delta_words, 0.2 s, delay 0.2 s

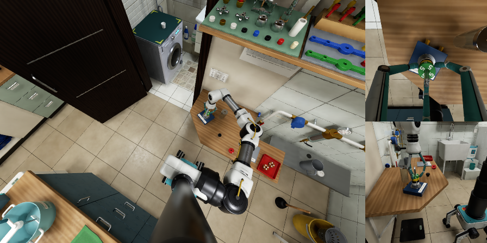R 231 1086 509, 0 100 0, 50 0 -87, 50, tips 0 -31 198, 28 17 199, -26 16 199. Base. Camera 1977, 0 93 36, 100 0 0

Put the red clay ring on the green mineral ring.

R right 0 open 8t500496501i502501500m496502501 B500500500
